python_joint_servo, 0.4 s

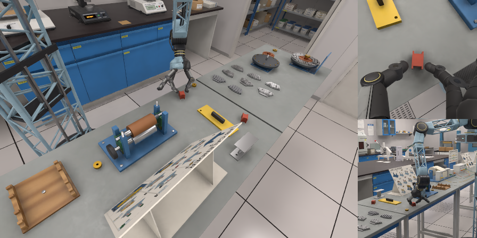R joints -13 95 35 85 81 -71 80, 601 245 40, 25 -55 -80, -90 -43 2, 36, tips 0 -33 175, 30 123 157, 0 27 177, -30 124 158. Torso joints 915. Camera 700 -562 626, -8 70 -71, 97 20 9
arm.servo_j([-0.225, 1.649, 0.603, 1.480, 1.412, -1.241, 1.390])
arm.gripper.move(0.036)
arm.move_thumb(0.000, -0.033, 0.175)
arm.move_index(0.030, 0.123, 0.157)
arm.move_middle(0.000, 0.027, 0.177)
arm.move_ring(-0.030, 0.124, 0.158)
torso.move(0.915)

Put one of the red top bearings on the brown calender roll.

arm.servo_j([-0.226, 1.659, 0.600, 1.471, 1.407, -1.235, 1.389])
arm.gripper.move(0.023)
arm.move_thumb(0.000, -0.022, 0.176)
arm.move_index(0.030, 0.124, 0.157)
arm.move_middle(0.000, 0.022, 0.179)
arm.move_ring(-0.030, 0.125, 0.157)
